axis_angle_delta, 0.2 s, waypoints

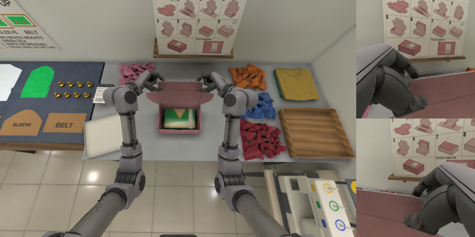R 604 -99 1087, 16 70 -69, 98 -1 22, 11, tips 15 28 125, 22 65 125, 5 44 74, -11 40 66, -27 38 59. L 608 80 1087, 13 -71 -69, -98 2 -21, 12, tips 15 -28 124, 22 -65 126, 5 -43 74, -11 -40 66, -27 -38 59. Base. Head 0 69. Camera 216 0 1654, 36 0 -93, 0 -100 0

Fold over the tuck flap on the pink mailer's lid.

right position: 0.0 0.1 0.0; rotation: -0.80 -0.20 -0.57 0.1; gripper: 1.1; thumb: 0.0 0.2 0.0; index: 0.0 0.0 0.0; middle: 0.0 0.0 0.0; ring: 0.0 0.0 -0.1; little: 0.0 0.0 -0.1
left position: 0.0 0.0 0.0; rotation: 0.51 -0.45 0.73 0.1; gripper: 1.1; thumb: -0.1 0.0 0.1; index: 0.0 0.1 0.0; middle: 0.0 0.1 0.0; ring: 0.0 0.0 -0.1; little: 0.0 0.0 -0.1
base: 0.0 0.0 0.0
head: -0.1 0.0
